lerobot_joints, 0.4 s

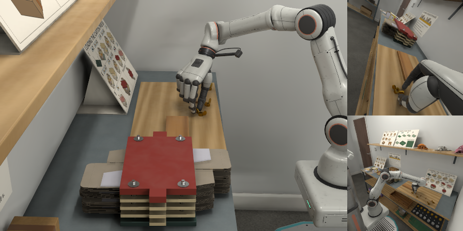R joints 44 21 90 13 95 -139, 536 -253 35, 4 6 -100, 58 81 7, 6, tips 22 46 175, 23 85 177, 9 62 98, -14 57 87, -30 57 79. Torso joints 273. Base. Camera 622 1372 759, 0 -91 -42, -100 0 1
{"j1.pos": 43.8, "j2.pos": 21.1, "j3.pos": 90.3, "j4.pos": 12.9, "j5.pos": 95.0, "j6.pos": -139.2, "grip.pos": 4, "thumb_x.pos": 21.9, "thumb_y.pos": 46.1, "thumb_z.pos": 175.3, "index_x.pos": 22.5, "index_y.pos": 85.2, "index_z.pos": 176.8, "middle_x.pos": 9.2, "middle_y.pos": 61.7, "middle_z.pos": 98.2, "ring_x.pos": -13.9, "ring_y.pos": 57.2, "ring_z.pos": 87.3, "little_x.pos": -30.0, "little_y.pos": 57.2, "little_z.pos": 78.7, "t1.pos": 272.6, "forward.pos": 0.0, "left.pos": 0.0, "turn_left.pos": 0.0}

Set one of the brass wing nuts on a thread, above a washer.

{"j1.pos": 43.9, "j2.pos": 21.1, "j3.pos": 90.2, "j4.pos": 12.9, "j5.pos": 95.1, "j6.pos": -139.3, "grip.pos": 1, "thumb_x.pos": 21.3, "thumb_y.pos": 49.6, "thumb_z.pos": 176.3, "index_x.pos": 22.8, "index_y.pos": 82.4, "index_z.pos": 178.1, "middle_x.pos": 9.2, "middle_y.pos": 61.5, "middle_z.pos": 105.8, "ring_x.pos": -13.9, "ring_y.pos": 57.1, "ring_z.pos": 94.1, "little_x.pos": -30.0, "little_y.pos": 55.8, "little_z.pos": 85.0, "t1.pos": 272.5, "forward.pos": -0.2, "left.pos": -0.1, "turn_left.pos": 0.0}
